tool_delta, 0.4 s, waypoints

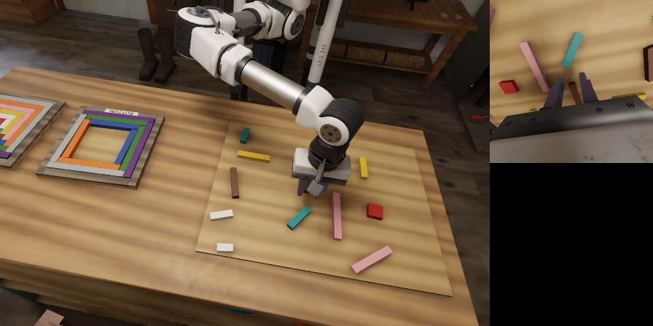R 184 564 359, 1 100 0, -99 0 15, 31. Base. Camera 641, 5 79 61, 100 -6 0

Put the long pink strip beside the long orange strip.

R514424522500500501500
